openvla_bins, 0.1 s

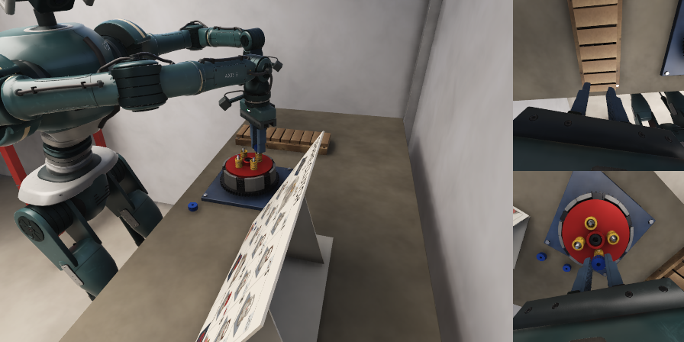R 5 -68 902, 3 86 52, -50 -44 75, 23. L -7 -233 1139, 3 85 52, -56 44 -70, 30. Base. Camera 531, -3 -85 -52

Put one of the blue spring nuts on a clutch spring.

128 129 129 129 148 140 0 128 128 128 128 128 128 69 128 128 128
